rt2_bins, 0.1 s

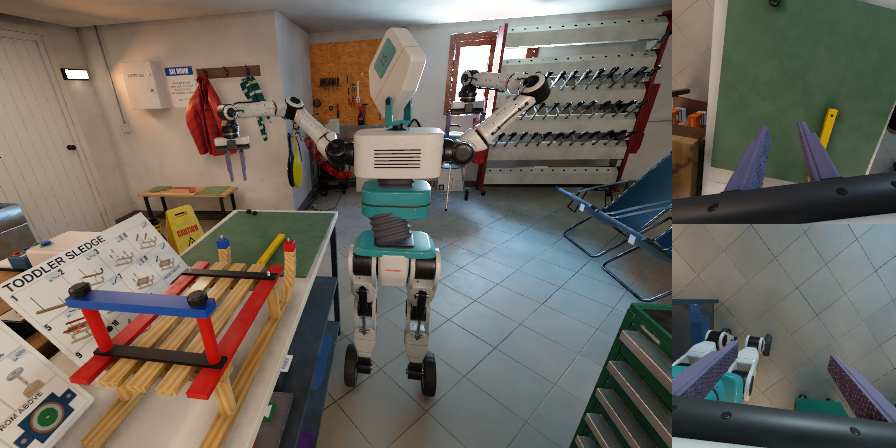R 321 -300 366, 0 0 -100, 0 -100 0, 128. L -47 649 283, -1 0 -100, 36 -93 0, 40. Base. Camera -1206 15 602, 90 18 -40, 17 -98 -4

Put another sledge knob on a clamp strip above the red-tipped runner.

0 128 128 128 128 128 128 0 144 135 115 126 128 142 176 128 128 128
